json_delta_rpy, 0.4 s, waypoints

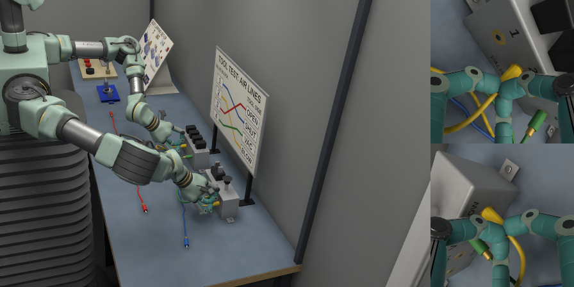R 562 -309 50, 64 0 -77, -77 -1 -64, 2, tips 0 -5 128, 10 4 134, -10 4 134. L 562 61 50, 70 1 -71, 71 2 70, 2, tips 0 5 128, 10 -5 133, -11 -5 133. Base. Camera 102 -1358 974, 34 79 -52, 93 -34 9

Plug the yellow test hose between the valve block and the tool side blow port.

{"right": {"position": {"x": 2.1, "y": 0.3, "z": 0.3}, "rotation": {"roll": 0.0, "pitch": 0.0, "yaw": 0.1}, "grip": 0.04, "thumb": {"thumb_x": 0.0, "thumb_y": -10.0, "thumb_z": 4.0}, "index": {"index_x": 3.0, "index_y": 4.0, "index_z": -1.0}, "middle": {"middle_x": -3.0, "middle_y": 4.0, "middle_z": -1.0}}, "left": {"position": {"x": 1.3, "y": 0.1, "z": -0.4}, "rotation": {"roll": 0.0, "pitch": -0.1, "yaw": 0.0}, "grip": 0.04, "thumb": {"thumb_x": 0.0, "thumb_y": 2.0, "thumb_z": 0.1}, "index": {"index_x": 2.0, "index_y": -1.0, "index_z": 0.1}, "middle": {"middle_x": -2.0, "middle_y": -1.0, "middle_z": 0.1}}, "base": {"forward": -0.3, "left": 0.0, "turn_left": 0.0}}
